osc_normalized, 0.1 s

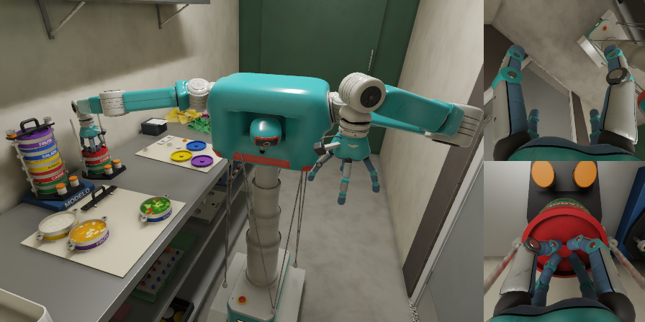R 111 -818 112, 0 -1 -100, 69 -72 1, 14, tips 0 -13 121, 14 0 122, 0 14 122, -14 0 122. L 407 280 339, 0 0 -100, 0 -100 0, 126, tips 0 73 123, 73 0 123, 0 -73 123, -73 0 123. Base. Camera 1011 236 696, -83 -29 -47, -33 95 0

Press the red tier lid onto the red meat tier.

[0.000, 0.001, -0.029, 0.000, 0.000, 0.000, 1.00, 0.000, 0.000, 0.000, 0.000, 0.000, 0.000, 0.000, 0.000, 0.000, 0.000, 0.000, 0.000, 0.000, 0.000, 0.000, 0.000, 0.000, 0.000, -1.00, 0.000, 0.000, 0.000, 0.000, 0.000, 0.000, 0.000, 0.000, 0.000, 0.000, 0.000, 0.000, 0.000, 0.000, 0.000]
